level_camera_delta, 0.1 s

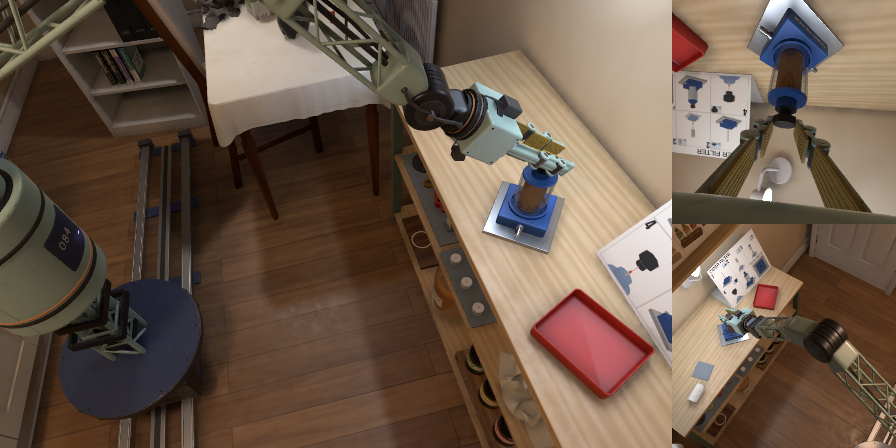R 378 684 631, 82 57 5, -6 0 100, 41. Camera 887, -9 81 58, 99 11 0

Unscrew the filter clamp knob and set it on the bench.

R489498492500500498500
